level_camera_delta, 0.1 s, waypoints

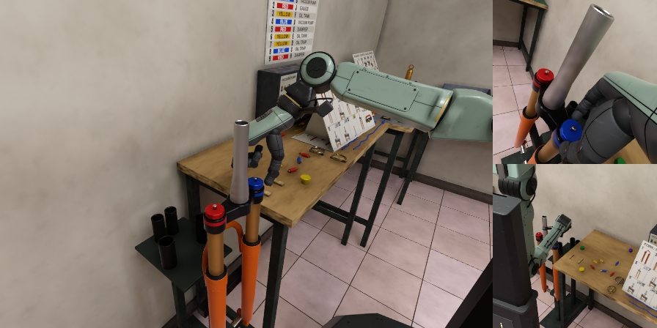R 31 315 511, 0 99 -14, -100 0 -5, 23, tips 19 27 149, 20 86 150, 8 53 89, -13 49 79. Base. Camera 622, 2 48 88, 100 -3 0

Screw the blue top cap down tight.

R500500501500469499499t500500500i500500500m500500500r500500499
